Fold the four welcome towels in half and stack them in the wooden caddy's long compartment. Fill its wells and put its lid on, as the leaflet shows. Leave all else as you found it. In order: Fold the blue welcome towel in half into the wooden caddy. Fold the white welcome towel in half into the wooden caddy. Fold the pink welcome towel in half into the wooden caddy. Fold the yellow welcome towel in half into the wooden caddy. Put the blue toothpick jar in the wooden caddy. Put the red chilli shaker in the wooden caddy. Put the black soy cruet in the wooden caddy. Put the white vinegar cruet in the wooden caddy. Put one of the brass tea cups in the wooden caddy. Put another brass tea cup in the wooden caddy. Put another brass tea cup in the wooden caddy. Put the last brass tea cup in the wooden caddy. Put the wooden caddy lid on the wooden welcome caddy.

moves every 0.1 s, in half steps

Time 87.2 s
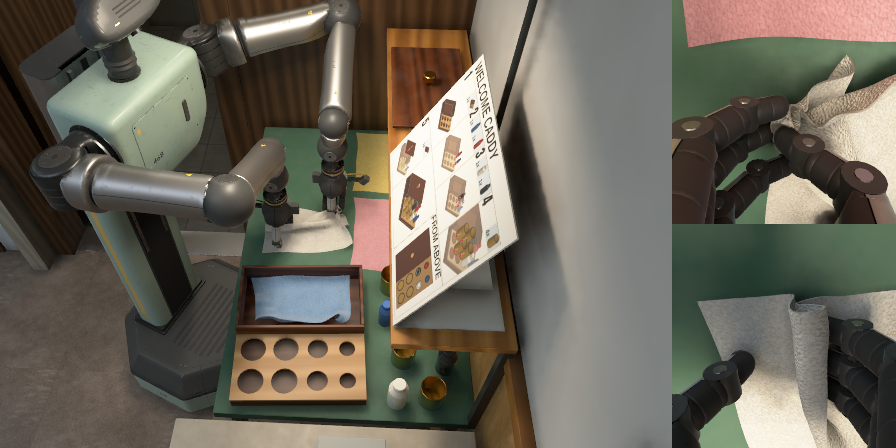C552 R456813484500600501504499600039t500470645i523528647m500527647r477528647e444704420 L493809506500600502488502401000t500502644i523494644m500485648r477502643e496700568

hold
hold
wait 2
Rt500495500i500504500m500504500r500504500
R496502501t500491500i500507500m500507500r500508500
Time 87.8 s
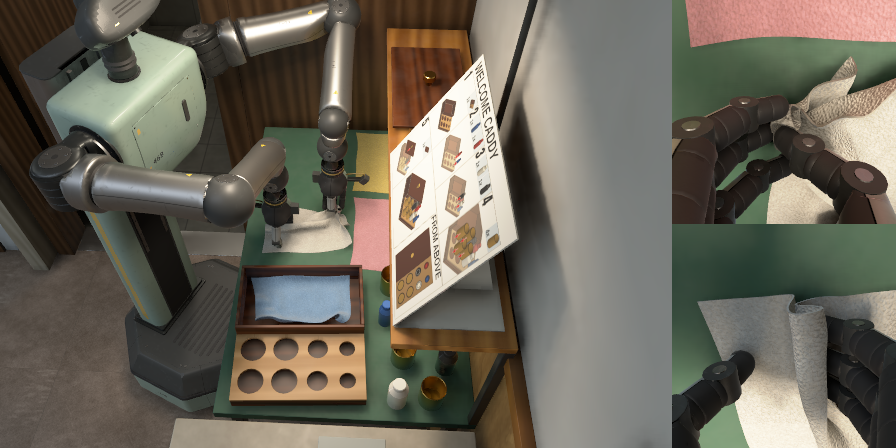C552 R456813484500600501504499600041t500470645i523529647m500529647r477529647e444704420 L493809506500600502488502401000t500502644i523494644m500485648r477502643e496700568

Rt500486500i500510500m500510500r500513500
Rt500481499i500511500m500512500r500512500
R497500499t500477499i500512500m500512500r500511500
R497502499t500475498i500513500m500512500r500511500
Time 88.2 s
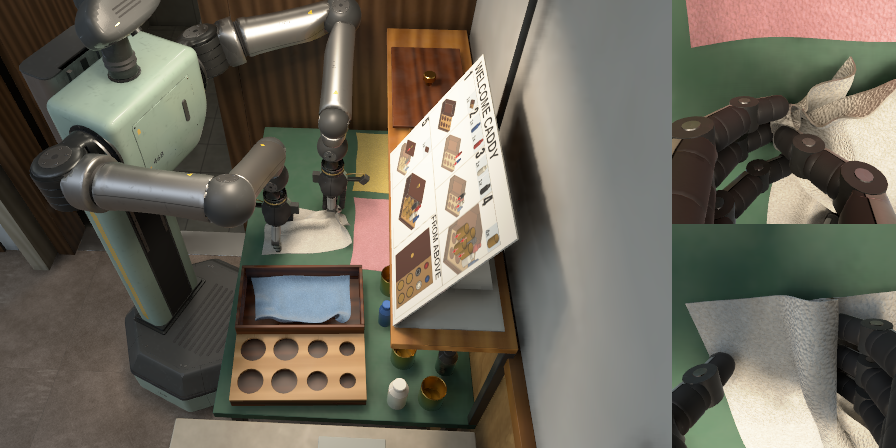C552 R456813484500600501504499600071t500453644i523541647m500541647r477542647e444704421 L493809506500600502488502401000t500502644i523494644m500485648r477502643e496700568

R498502501t500476497i500513500m500512500r500511500
R497500503t500478497i500516500m500515500r500513500
Rt500491500i500519499m500519499r500516499
R497502503t500497502i500521498m500521498r500515499
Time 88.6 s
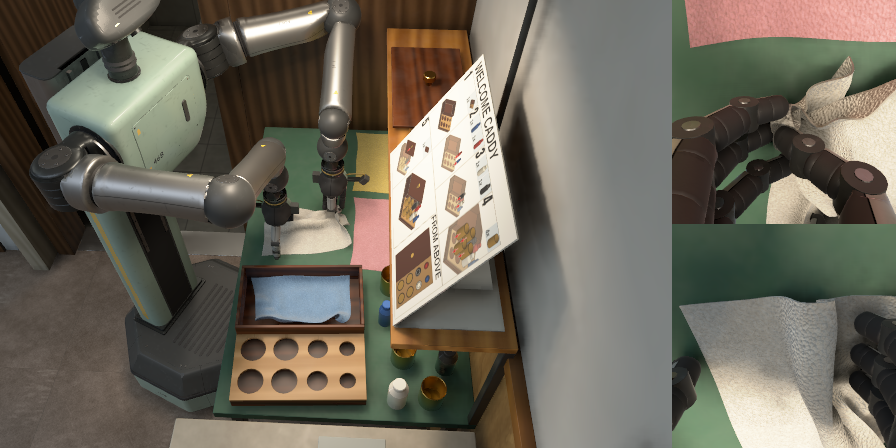C552 R456814484500600501504499600108t500432642i523558647m500558647r477558647e444704421 L493809506500600502488502401000t500502644i523494644m500485648r477502643e496700568

R499500503t500498503i500521497m500522497r500512500
R498500501t500496502i500512499m500512499r500510500
R498500501t500496502i500505501m500505501r500509500
R498502501t500495501
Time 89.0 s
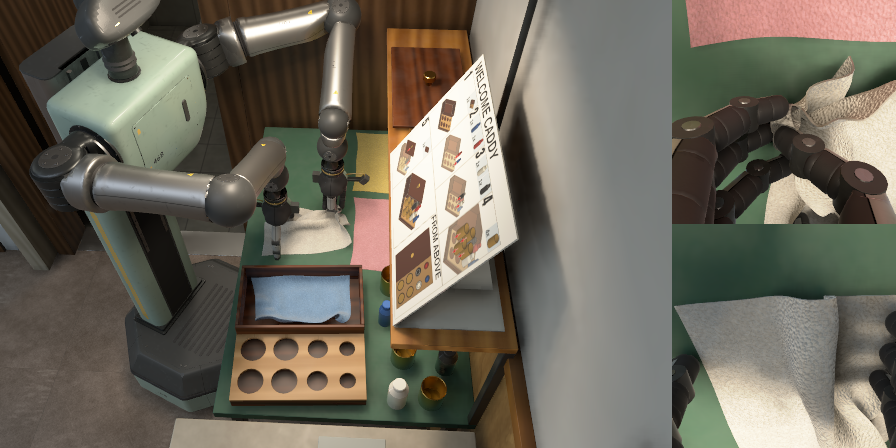C552 R456814485500600501504499600126t500430645i523574645m500574646r477571646e444705421 L493809506500600502488502401000t500502644i523494644m500485648r477502643e496700568

Rt500495499i500498501
R497502499t500495499i500498501
R497502499m500499500
Rt500496499
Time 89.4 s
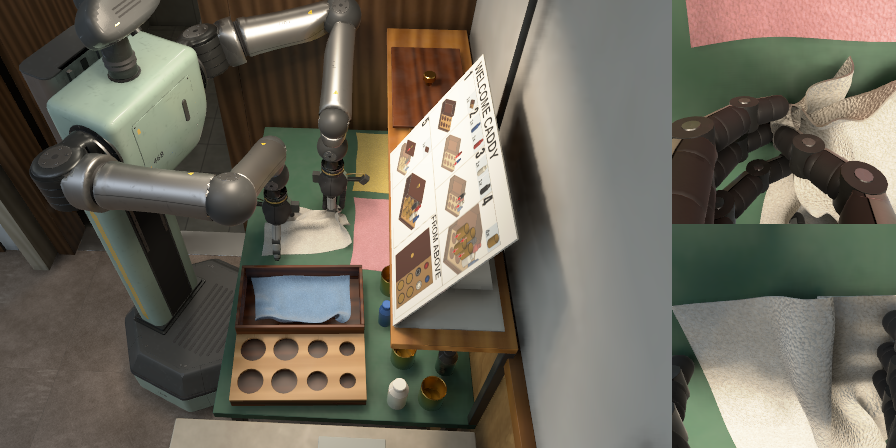C552 R456814486500600501504499600126t500426645i523573646m500572647r477572646e444705422 L493809506500600502488502401000t500502644i523494644m500485648r477502643e496700568

R497502499t500497499
Rt500498499
R497502499
Rt500499499
R497500499
hold
R497502499t500501500
hold
hold
Rt500501501
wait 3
Rt500502501
hold
hold
Rt500502501i500499500
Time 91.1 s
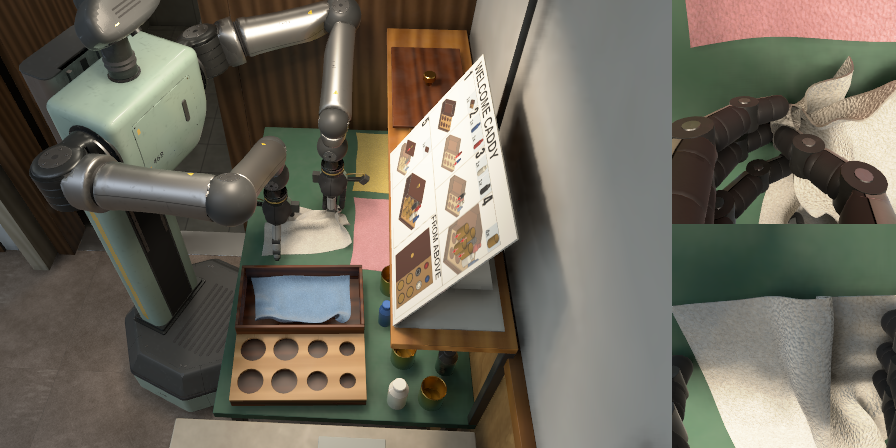C552 R456814486500600501504499600126t500425645i523572646m500572646r477572646e444705422 L493809506500600502488502401000t500502644i523494644m500485648r477502643e496700568

hold
hold
Rt500503501
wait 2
L497494499
Rt500503501 L497488499
L497482499
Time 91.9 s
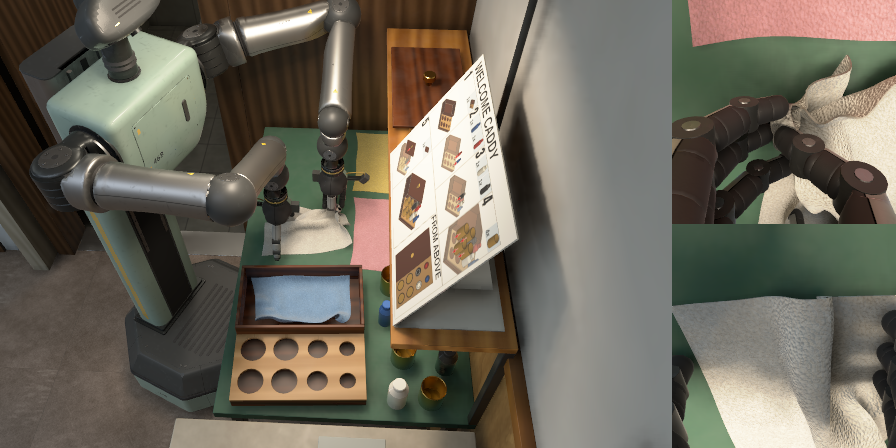C552 R456814486500600501504499600126t500426645i523572646m500572646r477572646e444705422 L493807506500600502488502401000t500502644i523494644m500485648r477502643e496699568

Rr500499501 L496478500
L496474500
Ri500499501 L496472500
Rr500499500 L498470501
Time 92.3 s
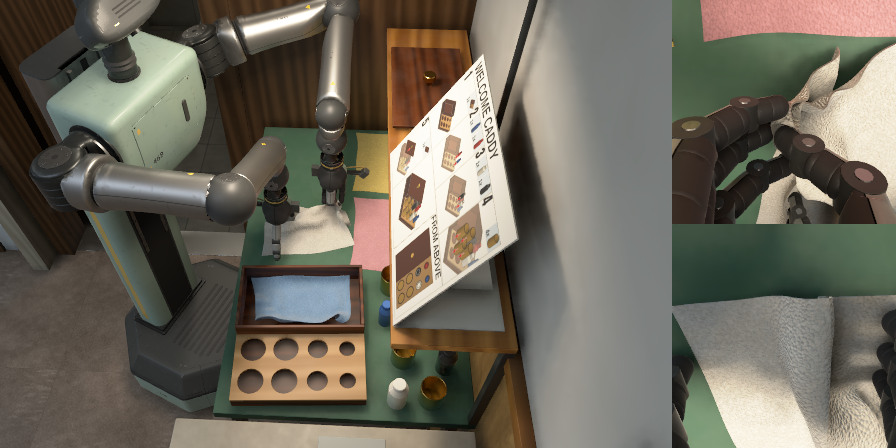C552 R456814486500600501504499600126t500426645i523572646m500572646r477572647e444705422 L492802506500600502488502401000t500502644i523494644m500485648r477502643e495697569

Rt500503501 L496470501
L496472500
L497476499
L497482499
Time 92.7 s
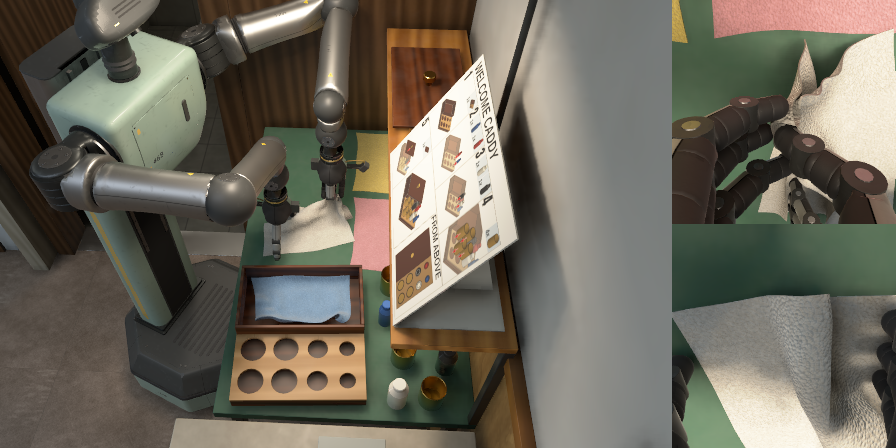C552 R456814486500600501504499600126t500426645i523572647m500572646r477572647e444705422 L492796506500600502488502401000t500502644i523494644m500485648r477502643e494694571

L497486499
L497492499
hold
Ri500498500
hold
Rt500504501m500498500r500498500
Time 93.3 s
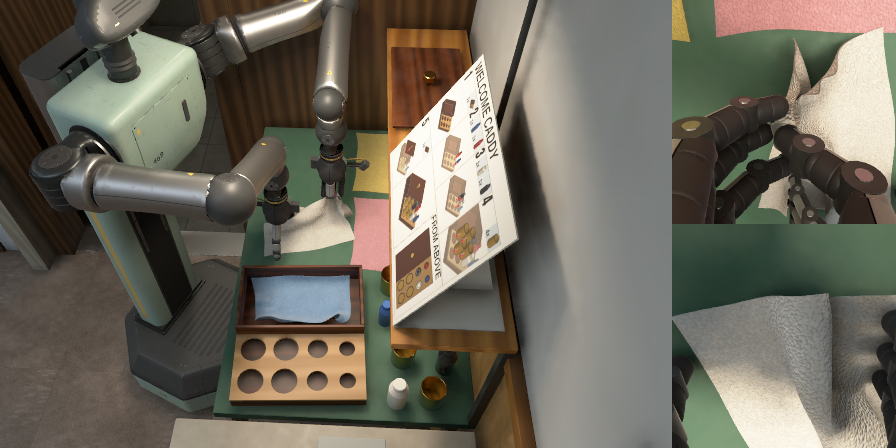C552 R456814486500600501504499600126t500426645i523572646m500572646r477572647e444705422 L492795506500600502488502401000t500502644i523494644m500485648r477502643e494693571

R497498499t500506500i500495500m500494500r500495500 L498498501502500499500
R497494499t500509500i500492500m500491500r500491500 L497498503506498498500
R497488499t500511500i500490500m500489500r500489500 L498500505510498498500
R497484499t500510500i500489500m500489500r500489500 L498500505513498500500
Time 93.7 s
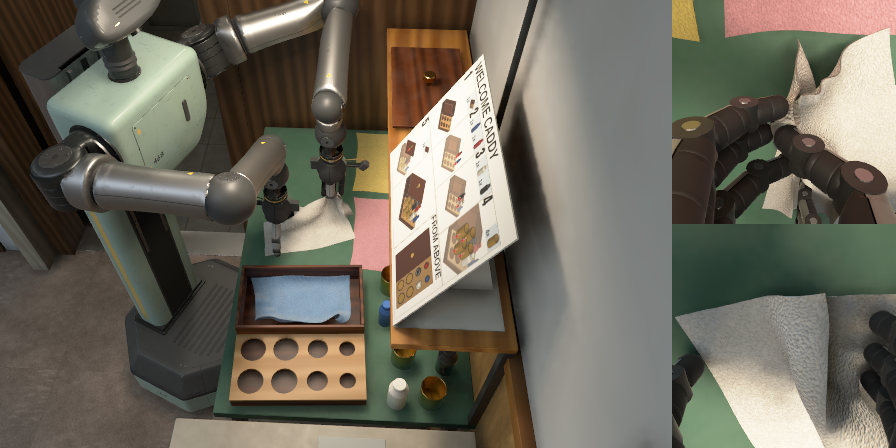C552 R456812486500600501504499600108t500435645i523563647m500562647r477562647e444704422 L492795507501600507489507401000t500502644i523494644m500485648r477502643e495693568

R497480499t500508500i500489500m500489500r500489500 L498502505515496499500
R497480499t500507500i500489500m500489500r500489500 L496504506516496498500
R497480499t500506500i500490500m500495500r500495500 L494504502516498498500e505488451
R497482499t500506500i500495500m500495500r500495500 L497504499514498497500e503482450
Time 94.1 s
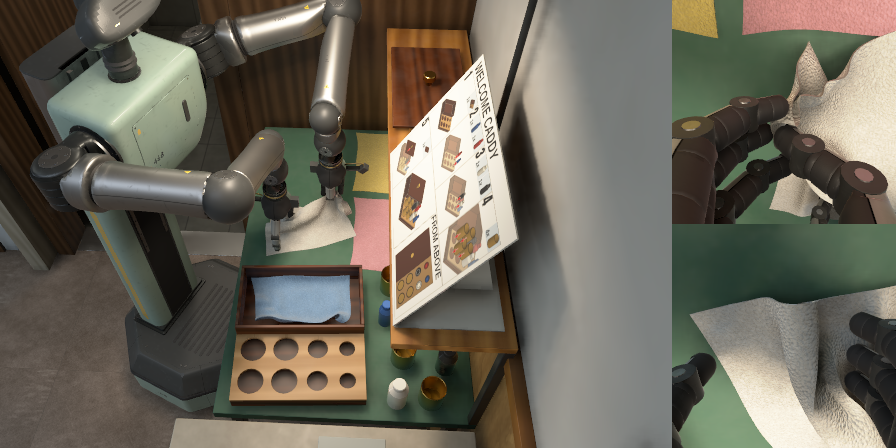C552 R456808486500600501504499600090t500443645i523550646m500551647r477551647e444702421 L492796509502598518492518402000t500502644i523494644m500485648r477502643e496691559

R496486501t500507500i500496500m500496500r500496500 L499508496508498499500e501486463
R496488501t500498500i500499500m500498500r500499500 L496512495e501494474
R498488501t500504500i500494500m500495500r500496500 L497516493e502504482
R498488501t500500499i500499500m500499500r500499500 L498518488
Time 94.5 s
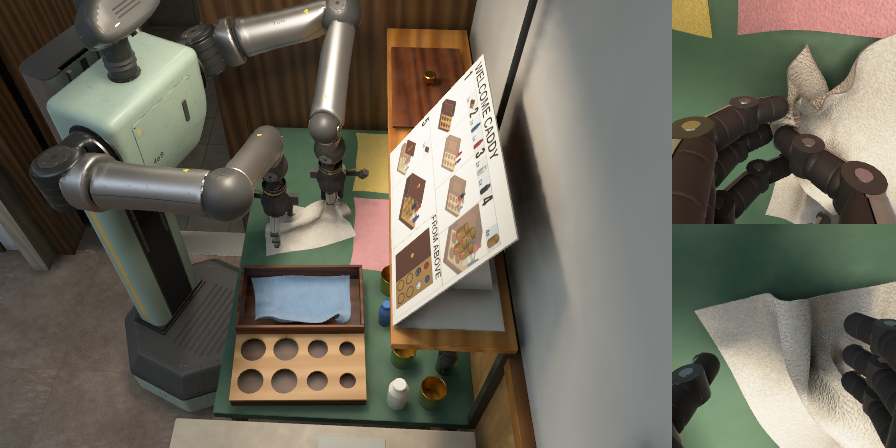C552 R456806486500600501504499600084t500446645i523547646m500548647r477548647e443700421 L492800507501598521492521402000t500502644i523494644m500485648r477502643e496689553

R497490499t500505499 L496520484
R497492499t500505500i500498500m500498500r500498500 L496522482
R497492499t500511500i500494500m500494500r500495500 L496520482497500499500
R497492499t500502500i500501500m500501500r500499500 L496516484496500500500
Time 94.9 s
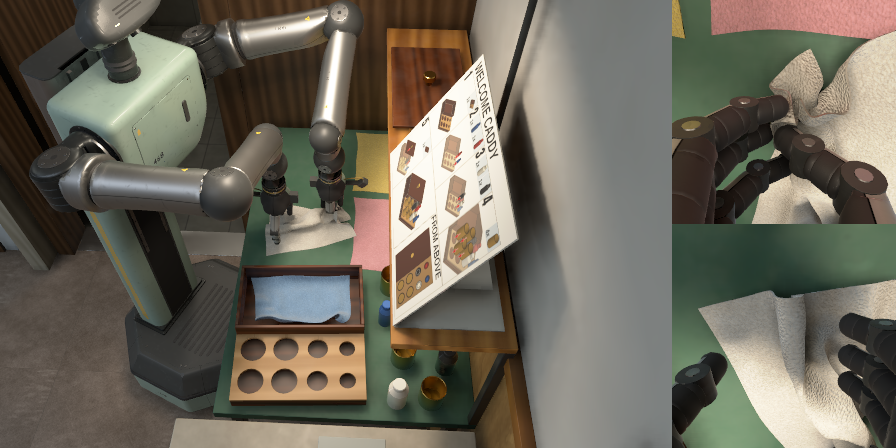C552 R456804486500600501504499600074t500452645i523544646m500544647r477545647e443699421 L492804504502598520492520402000t500502644i523494644m500485648r477502643e497693549

R498494501m500502500r500501500 L497514486494500500500
R497494503i500504500 L496512484491500499500e505520513
R498494505 L496510482489500500500e504520518
R498496507 L498510484490500502500
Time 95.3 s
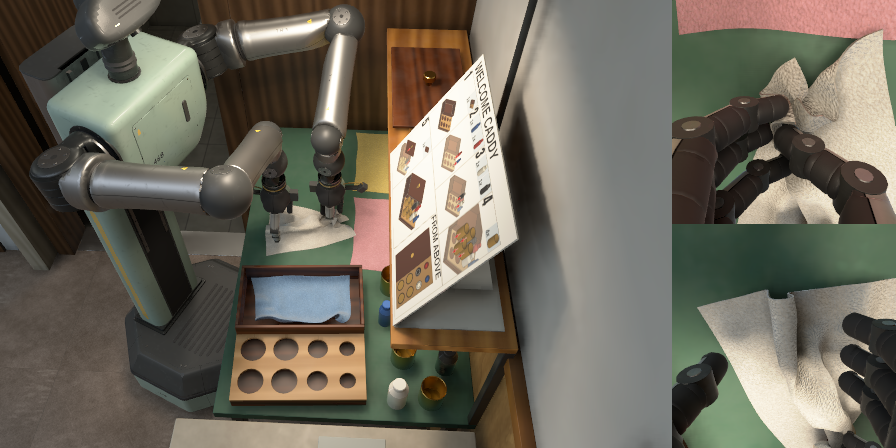C552 R456803487500600501504499600078t500451645i523547647m500547647r477547647e443698421 L492807500501599513492513401000t500502644i523494644m500485648r477502643e498696551

R498496507 L498510484490500502500
R498498507 L496508484492500501500
R498498505 L496506489494500500500
R497498503 L496502491496500500500
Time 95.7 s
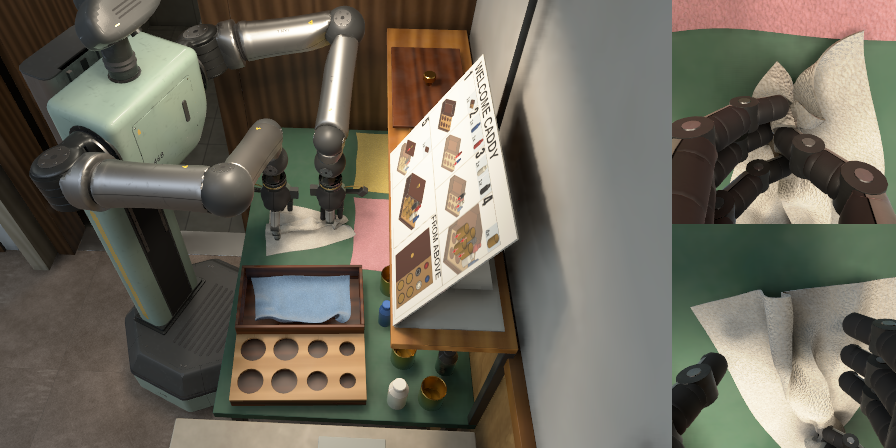C552 R456803488500600501504499600079t500451645i523547647m500547647r477547647e444698422 L492809498501600508492508401000t500502644i523494644m500485648r477502643e498698553

L498500494
hold
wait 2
L497496499t500492495i500497500m500511496r500497501
L497492499t500510500i500486502m500497498r500482503
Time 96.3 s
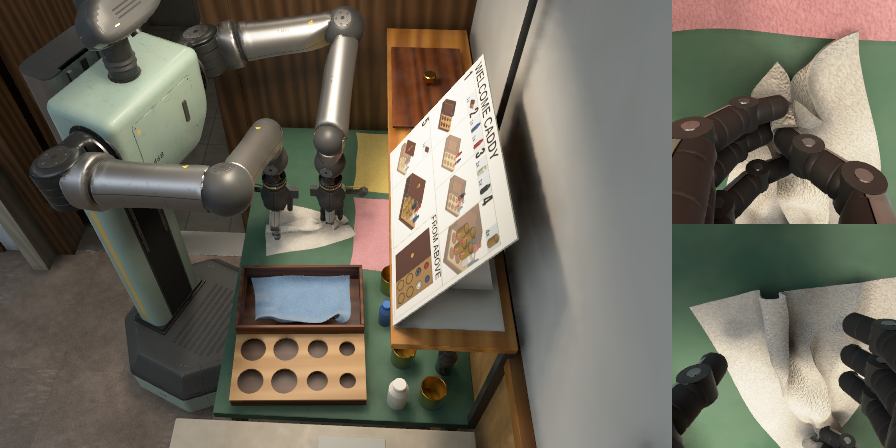C552 R456803488500600501504499600079t500451645i523547647m500547647r477547647e444698423 L492809497501600507492507401000t500503644i523493644m500485648r477501644e498698553

L497490499t500530502i500474503m500483499r500469504
L498490501t500536501i500472502m500479499r500466502
L498490501t500531501m500479500r500475501
L497490499r500484500
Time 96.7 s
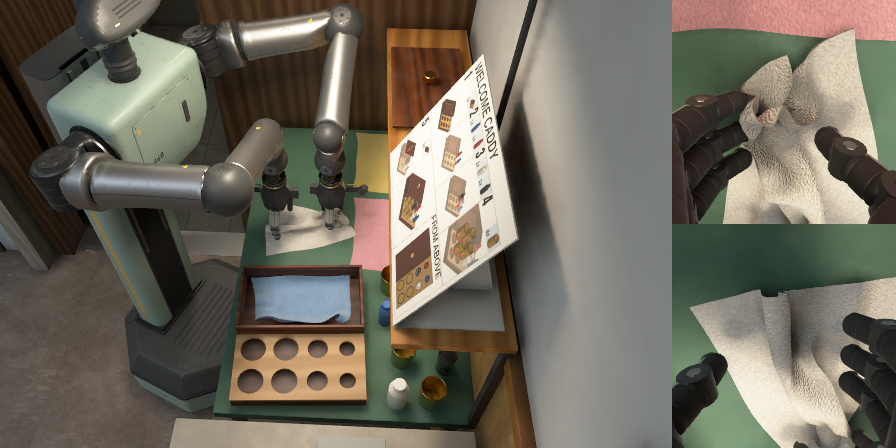C552 R456803488500600501504499600079t500451645i523547647m500547647r477547647e444698422 L492807497501600507492507401051t500534645i523465647m500465647r477468647e498697553

L497490499m500495500r500492500
L496490500
L496490501t500501500
L498490501
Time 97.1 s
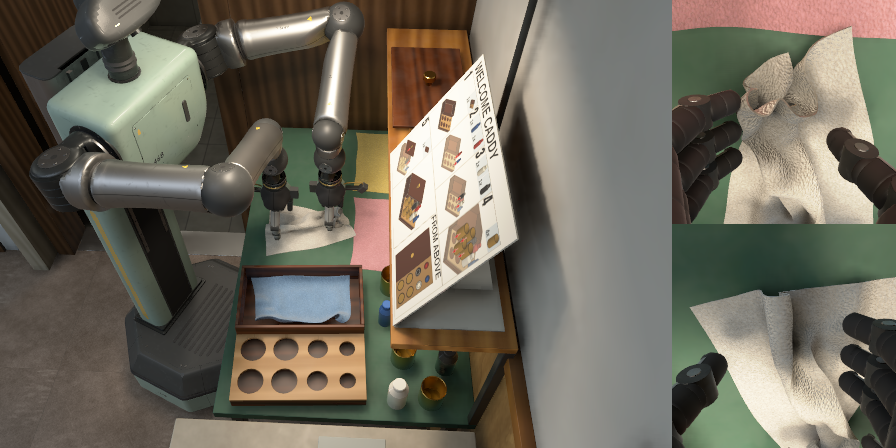C552 R456803488500600501504499600079t500451645i523547647m500547647r477547647e444698422 L492805497501600507492507401059t500539645i523463646m500462647r477463647e498696554

L498488501
L497488499
L497490499
L497490499
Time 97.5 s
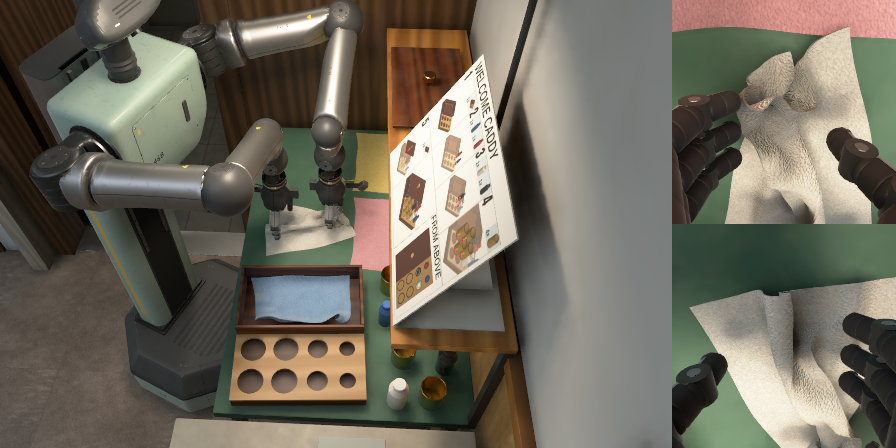C552 R456803488500600501504499600079t500451645i523547647m500547647r477547647e444698422 L492804497501600507492507401059t500539645i523463646m500462647r477462647e498695554

L497490499
L497490499
hold
hold
hold
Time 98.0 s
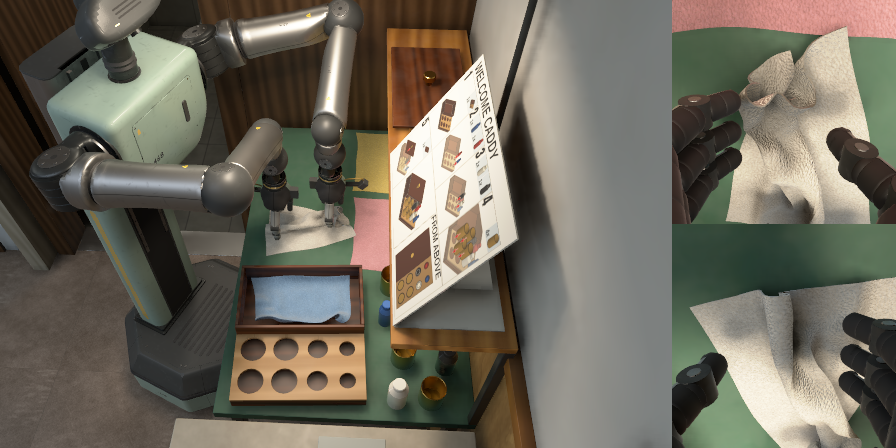C552 R456803488500600501504499600079t500451645i523547647m500547647r477547647e444698422 L492802497501600507492507401059t500539645i523463646m500462647r477462647e497694555

R499496498504500499500 L499496496502500499500
R501494497508500499500 L500494494506500500500
R503492497513500500500 L501494491513498500500
R503492497518500497500 L501494491516498498500
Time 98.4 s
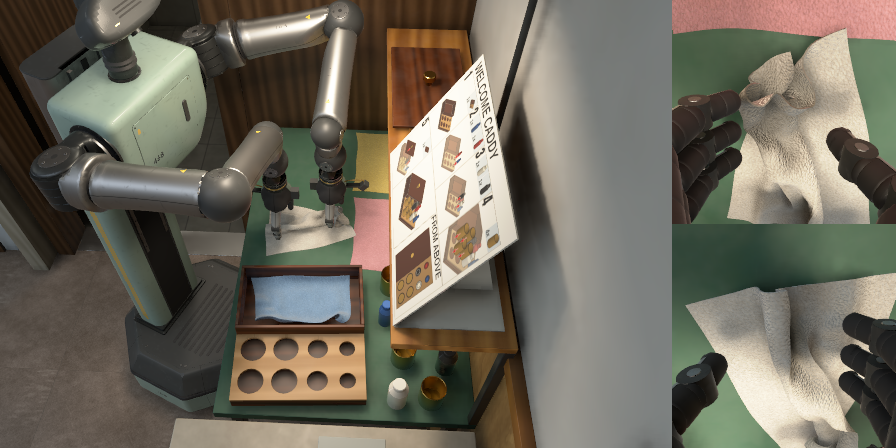C552 R457802488500600507505493600079t500451645i523547647m500547647r477547647e442699418 L492801496501599512493512401059t500539645i523463646m500462647r477462647e497694550

R505492496523500498500 L500494489518498497500
R507492495525498499500 L502496489521498499500e491484424
R505494496527498498500 L500498489523498498500e486480418
R503496497526500496500 L501496491523498498500e483486421
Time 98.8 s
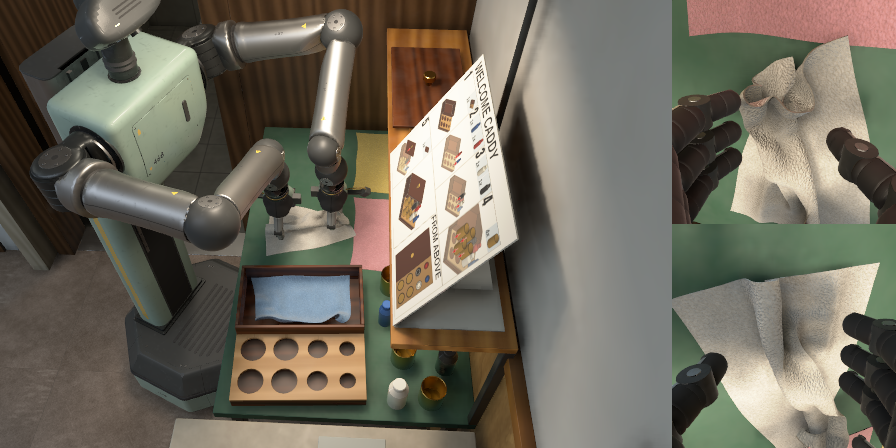C552 R458801488501597525504475597079t500451645i523547647m500547647r477547647e438703404 L493801494501596527494527404059t500539645i523463646m500462647r477462647e496691535

R504498499525500497500 L500498494521498499500e483492432
R502502499521500499500 L499502498516498498500
R501510502513500500500 L498510501510500498500e489500459
R501518502 L496520501e492500473
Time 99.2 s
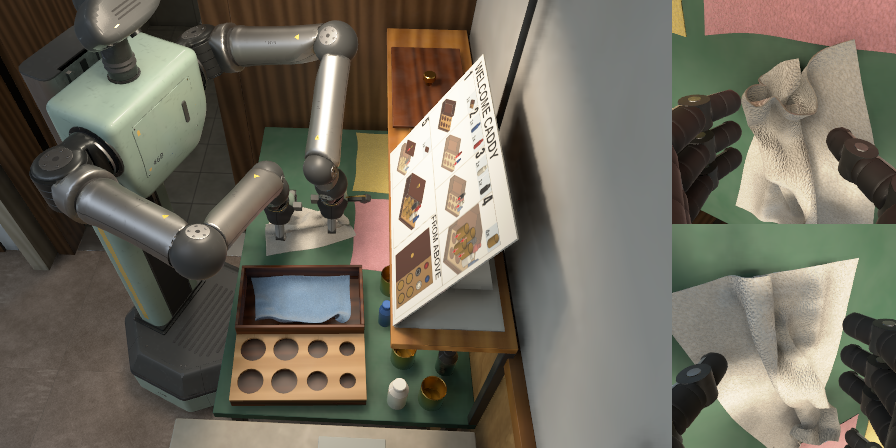C552 R459802488502592539504461592079t500451645i523547647m500547647r477547647e433709395 L493802494502592539496539408059t500539645i523463646m500462647r477462647e493690523

R501522504 L499524503500500500500
R500524504 L500528504
R501520502 L499522503
R500516500e503506503 L498516501
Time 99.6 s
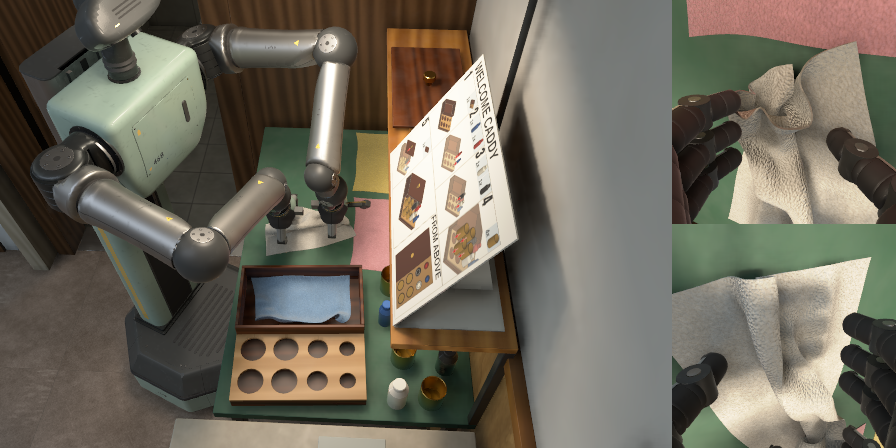C552 R459807489502592539504461592079t500451645i523547647m500547647r477547647e434712396 L494807494502592539496539408059t500539645i523463646m500462647r477462647e493692521

hold
hold
hold
hold
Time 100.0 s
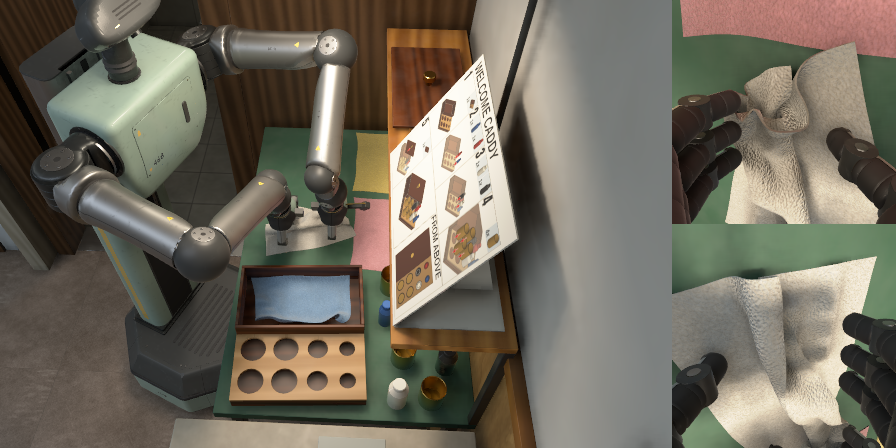C552 R459808488502592539504461592079t500451645i523547647m500547647r477547647e434712396 L494808494502592539496539408059t500539645i523463646m500462647r477462647e493693521

hold
hold
L499500503
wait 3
R497500499
R497502499 L498500501
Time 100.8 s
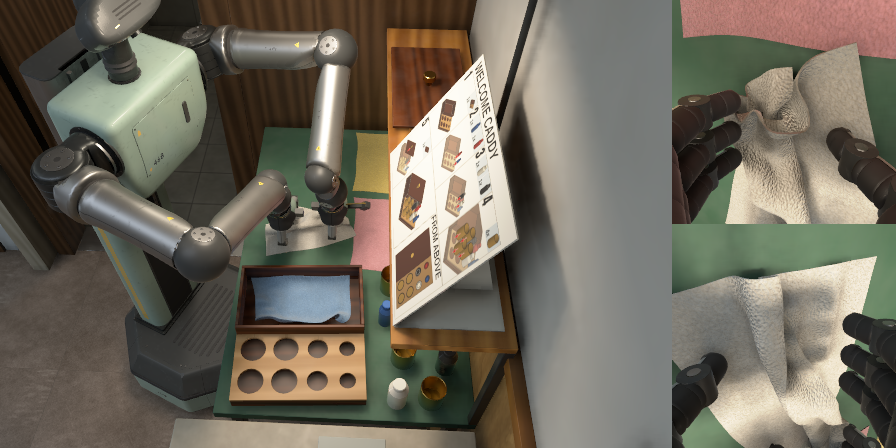C552 R459808488502592539504461592079t500451645i523547647m500547647r477547647e434712396 L494808494502592539496539408059t500539645i523463646m500462647r477462647e493693521

R498502501 L498502501
R498502501
R498504501 L498502501
hold
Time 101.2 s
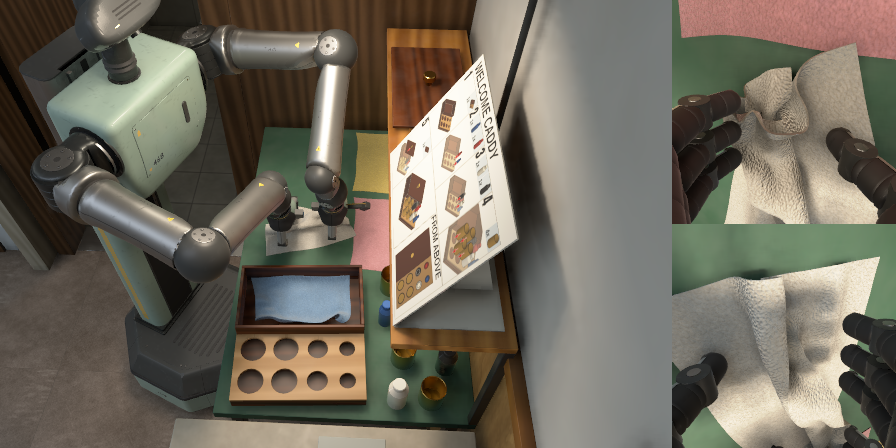C552 R459809488502592539504461592079t500451645i523547647m500547647r477547647e434713396 L494809494502592538496538408058t500539645i523463646m500462647r477462647e493693521

R498502501 Lt500501500
hold
R498502501
hold
Lt500502500
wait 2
L496500501t500502501
R496502500 L497500497
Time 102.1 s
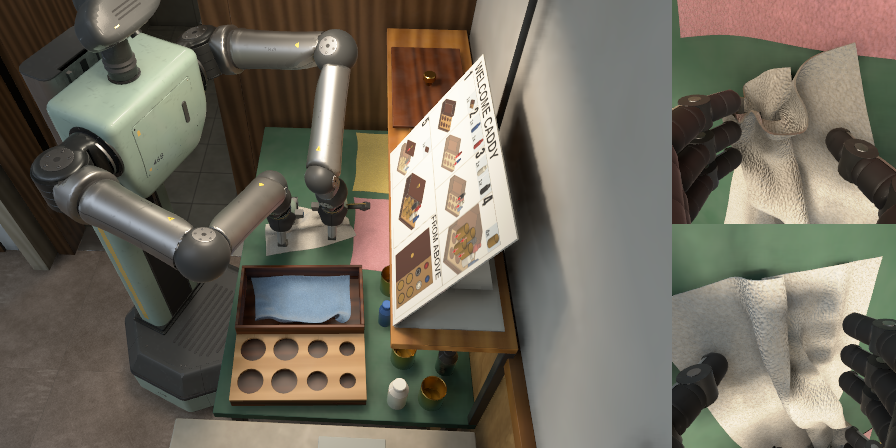C552 R459809488502592538504462592078t500451645i523547647m500547647r477547647e434713397 L494809494502592538496538408058t500539645i523463646m500462647r477462647e493694521

R495502498 L495502493t500502501
R493502494t500499501 L492502490t500503501
R491502493 L491500486
R488502492 L491500482t500506501
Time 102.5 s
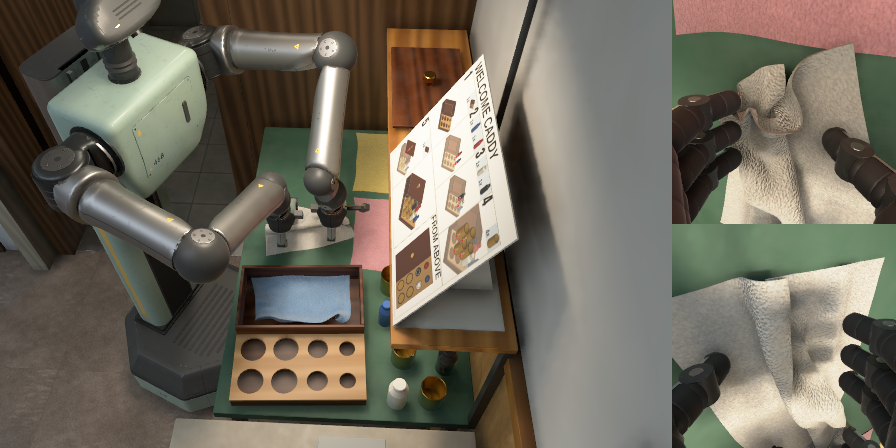C552 R459809488502592538503462592077t500453645i523547647m500547647r477547647e433713395 L493809493502592538496538408056t500536645i523463646m500462647r477462647e493694520

R488502490t500497500 L490500480t500507500
R489502489t500496500 L490500480
R489502489t500495500 L490500480t500508500
R489502489 L490502480t500508500
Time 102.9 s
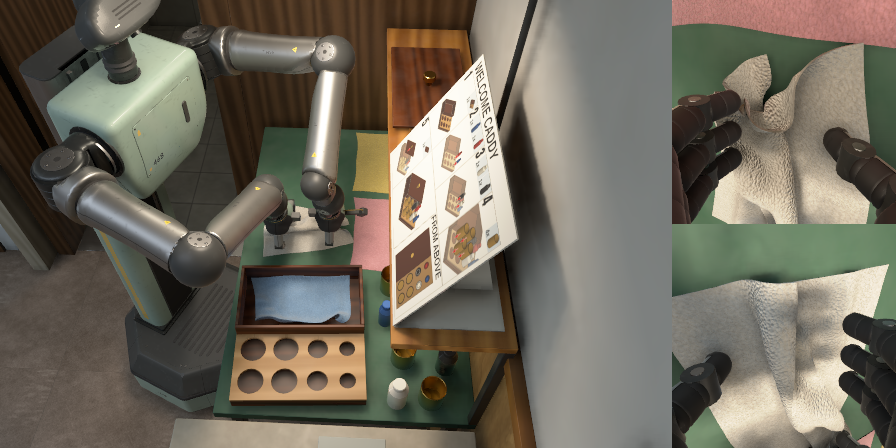C552 R457809486502592539503461592076t500453645i523547647m500547647r477547647e432713394 L492809489502592539496539408057t500537645i523463646m500462647r477462647e492695517

R489504489t500494500 L492502479t500508500
R491504488t500494499 L492500479t500509501
R491502488t500493499 L491500482
R489502489t500492499 L491502482t500509501
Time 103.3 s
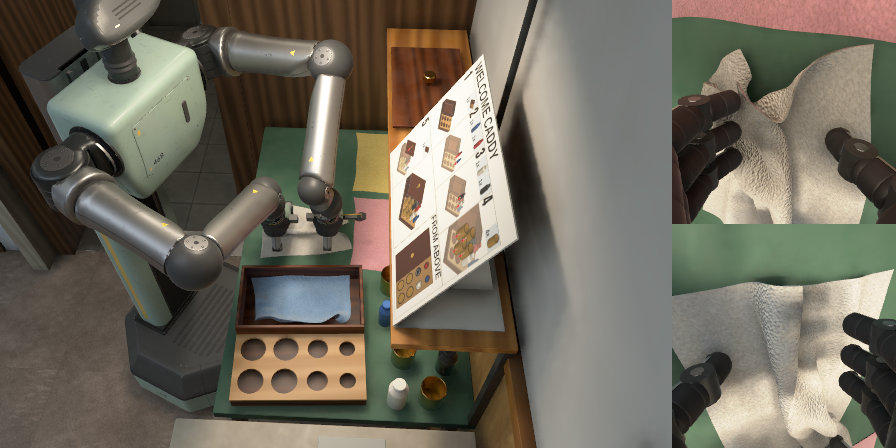C552 R456809484502592539503461592076t500453645i523547647m500547647r477547647e431713392 L491809485502592539496539408058t500538645i523463646m500462647r477462647e490695514

R489502489 L490502480
R489504489t500493500 L490502478
R489504489 L490502478
R489502487t500493500 L490500478t500510500
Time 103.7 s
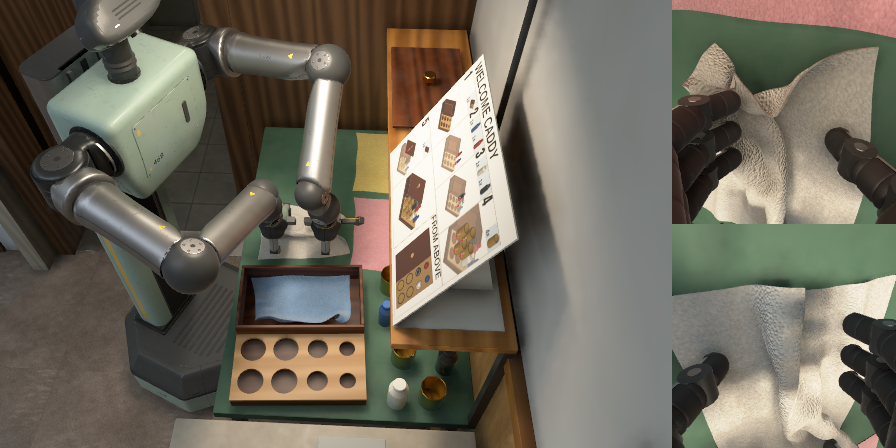C552 R454809482502592539503461592078t500452645i523547647m500547647r477547647e430713390 L490809482502592539496539408058t500538645i523463646m500462647r477462647e489696510

R489504487 L490500480
R491504488 L490502480
R489502489 L490502480
R489502489t500492499 L491502482
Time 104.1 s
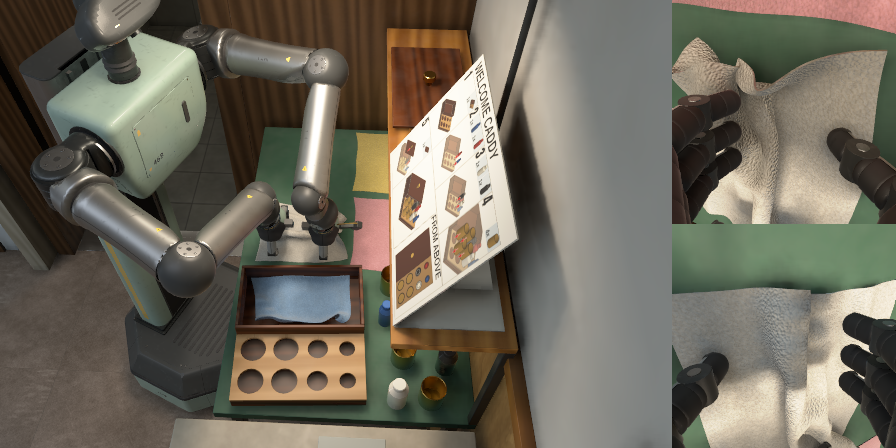C552 R453809480502592538503462592078t500451645i523547647m500547647r477547647e428713388 L488809478502592538496539408059t500540645i523463646m500462647r477462647e488697507

R492504490 L492500486
R493504494 L494500489
R494502496 L495502493
Rt500493500 Lt500507501
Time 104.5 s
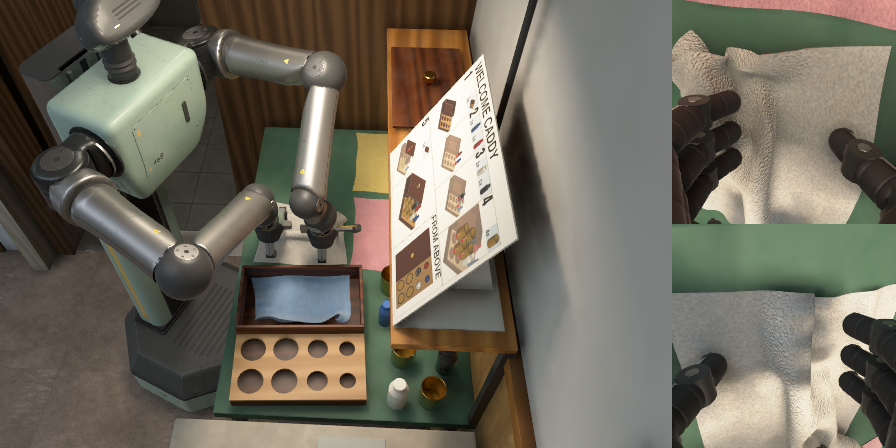C552 R452809479502592538503462592079t500450644i523547647m500547647r477547647e427713387 L488809476502592539496539408060t500541645i523463646m500462647r477462647e487697506

Lt500507501
hold
Lt500507501
Rt500495500 L500496500t500506501
L502488499
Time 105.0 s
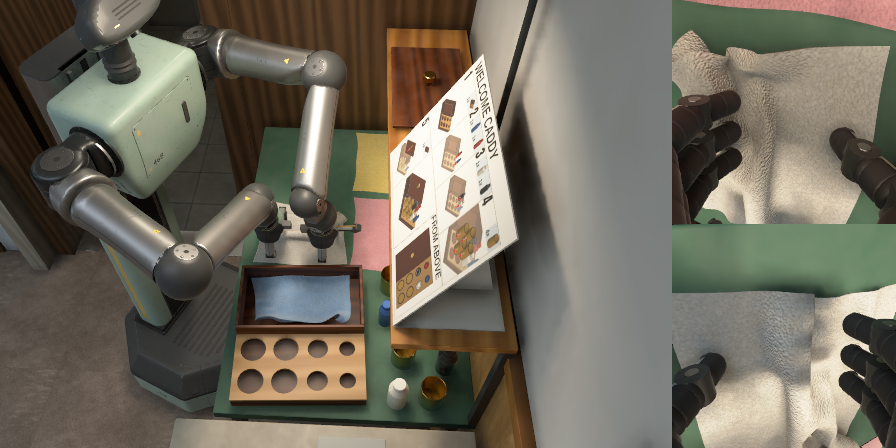C552 R452809479502592538503462592080t500450645i523547647m500547647r477547647e427713387 L488808476502592538496538408063t500543646i523463646m500462647r477462647e487697506

L505478502
Rt500495500 L509466507t500498500e492464501
L509464514503500501500t500495499e490458502
L511468519t500494499e497472510
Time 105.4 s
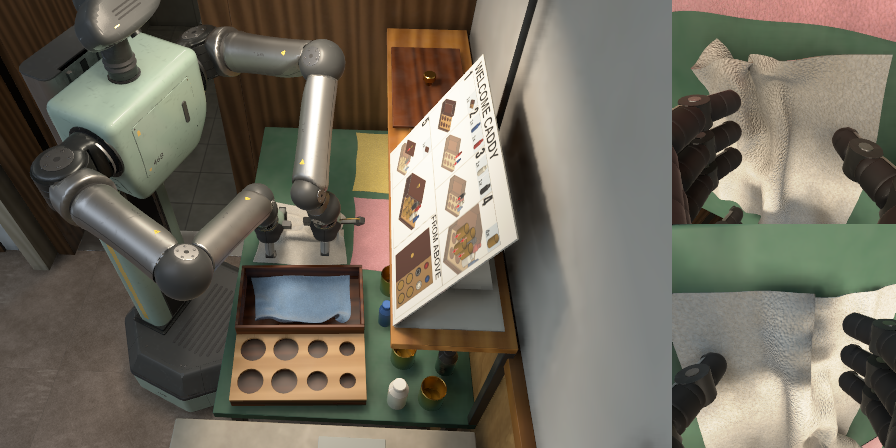C552 R452809479502592538503461592079t500450645i523547647m500547647r477547647e427712387 L490802478501592539496539408062t500543645i523463646m500462647r477462647e486690507

L510478526e505482519
L509490535502500499500
L507496542
Rt500496500 L504498550502500499500
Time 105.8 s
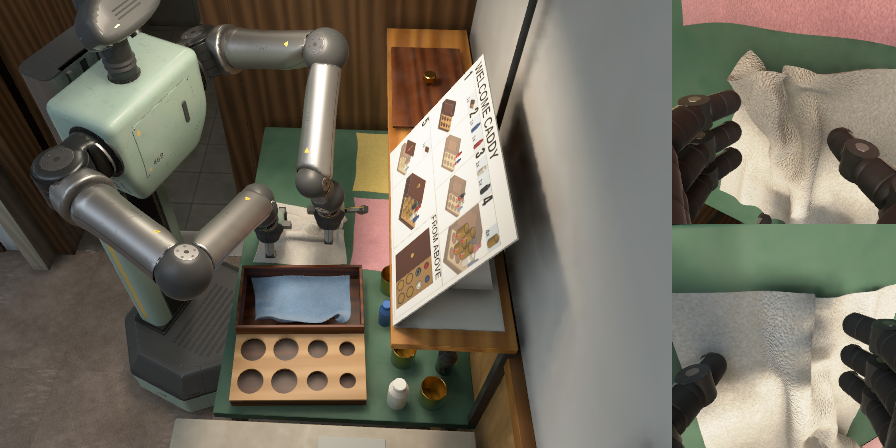C552 R452809479502592538503462592079t500450645i523547647m500547647r477547647e427712387 L492800486502592540496540408060t500540645i523463646m500462647r477462647e488687513

L501498555
L500498558503500501500
L500498556
L496498553502500499500
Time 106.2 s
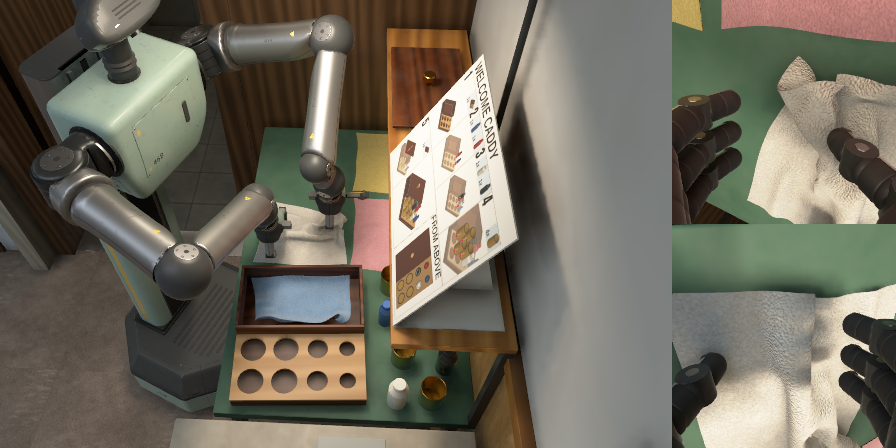C552 R452809479502592538503462592079t500450645i523547647m500547647r477547647e427712387 L492799498501591541496541409059t500540645i523463646m500462647r477462647e491685522

L492498546502500499500
L487500539502500499500
Rt500497500 L480508533502500499500
L471518530
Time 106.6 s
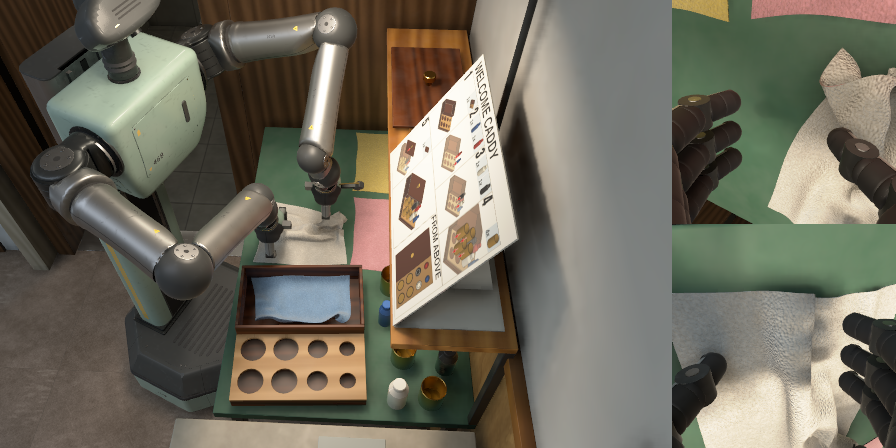C552 R452809479502592538503462592079t500450645i523547647m500547647r477547647e427712387 L489801506502591542496542409059t500540645i523463646m500462647r477462647e493685528

L471526524
L474528516
L484526508
L489520504
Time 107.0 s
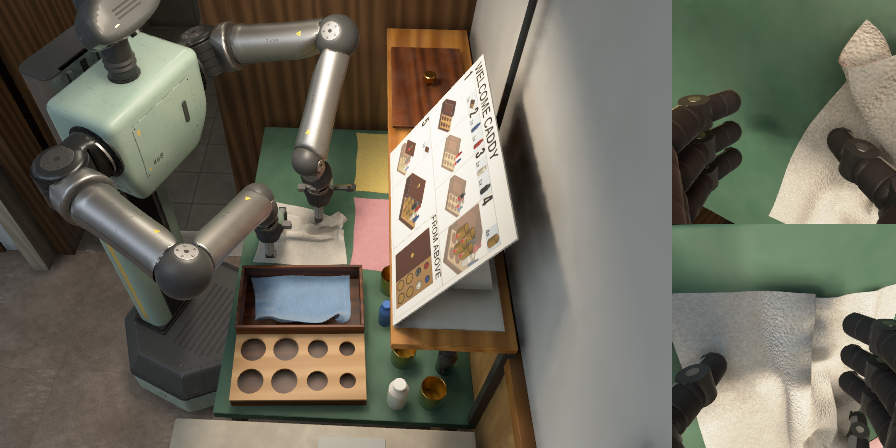C552 R452809479502592538503462592079t500450645i523547647m500547647r477547647e427712387 L484807510502591542496542410059t500540645i523463646m500462647r477462647e494689529

Rt500497500 L494512500
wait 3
L498500501
Rt500498500
L498502501
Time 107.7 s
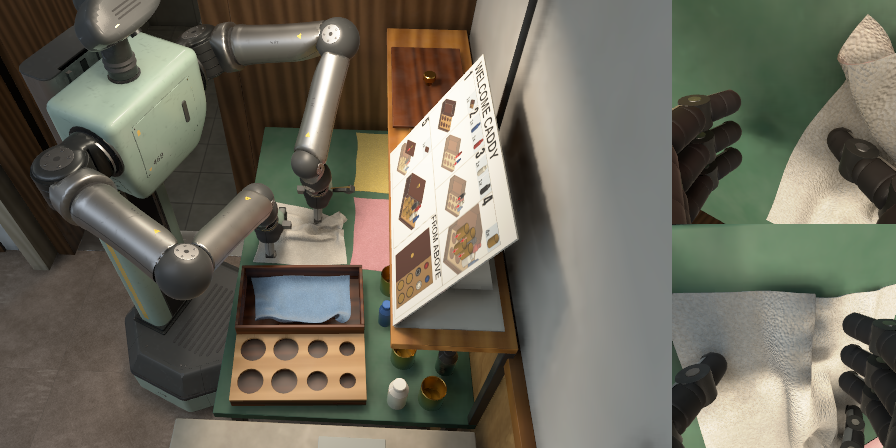C552 R452809479502592538503462592079t500450645i523547647m500547647r477547647e427712387 L484808510502591542496542410059t500540645i523463646m500462647r477462647e494690528

hold
L498502501
L498502501
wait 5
L498500505
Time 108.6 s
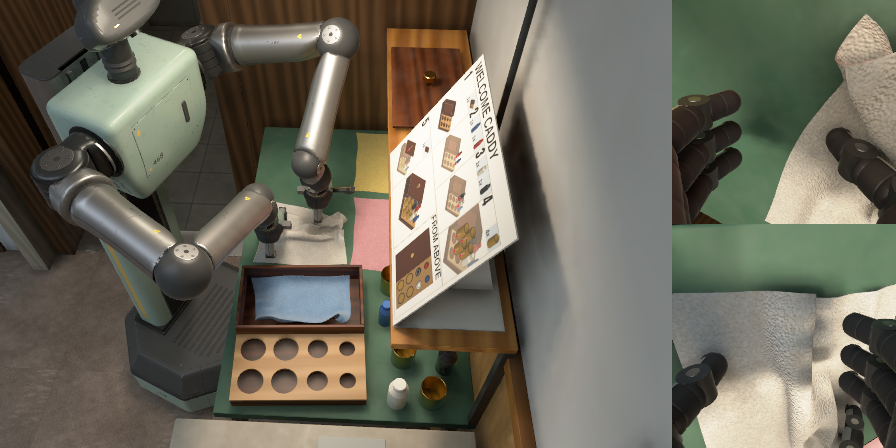C552 R452809479502592538503462592079t500451645i523547647m500547647r477547647e427712387 L484809509502591542496542409059t500539645i523463646m500462647r477462647e494691528

L499502509t500501501
L499502513
L499502520
L500502523
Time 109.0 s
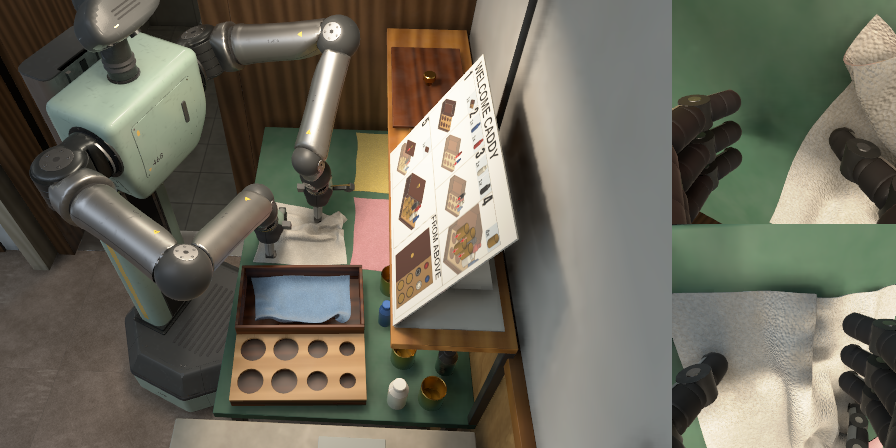C552 R452809479502592538503462592078t500451645i523547647m500547647r477547647e427712387 L484808511502591541496541409061t500541645i523463646m500462647r477462647e495690531

L501502525
L500502523t500498500
L498502524t500497500
L498502524
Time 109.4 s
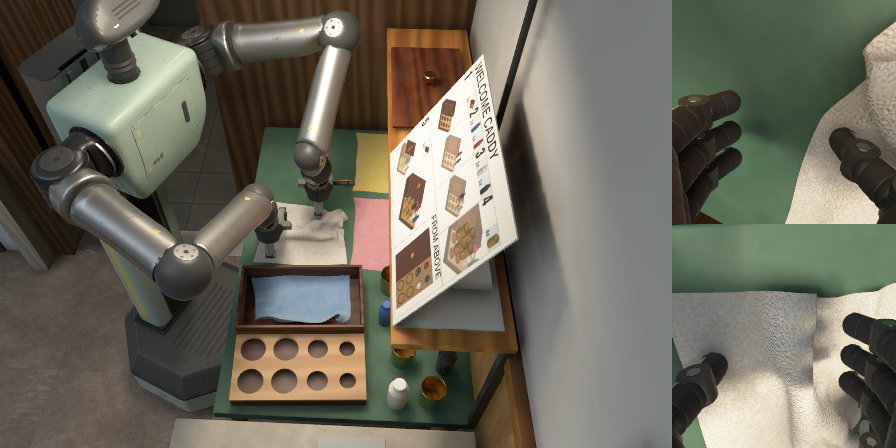C552 R452809479502592538503462592078t500451645i523547647m500547647r477547647e427712387 L484808516502591541496541409061t500541645i523463646m500462647r477462647e495690534

L500502523t500496500
L500502523
L500500522
L500500522t500497499
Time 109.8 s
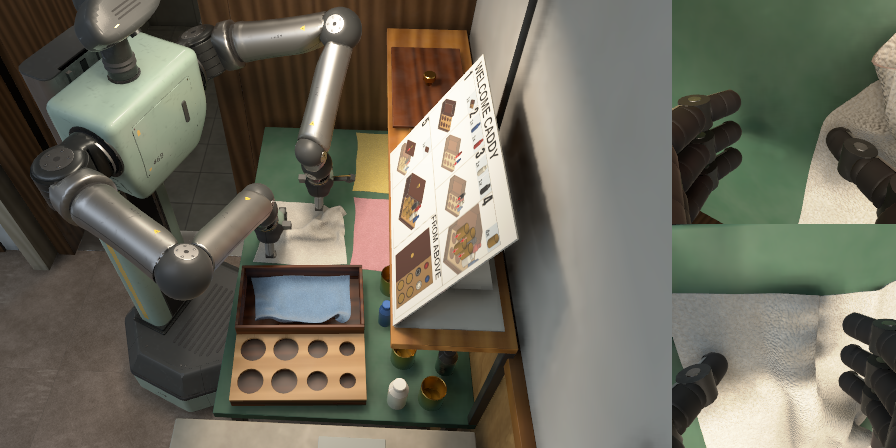C552 R452809479502592538503462592079t500451645i523547647m500547647r477547647e427712387 L484808520501591542496542409058t500539645i523463646m500462647r477462647e496690537

L499502520t500499499
L499500520t500501500
L499500520
L500500517
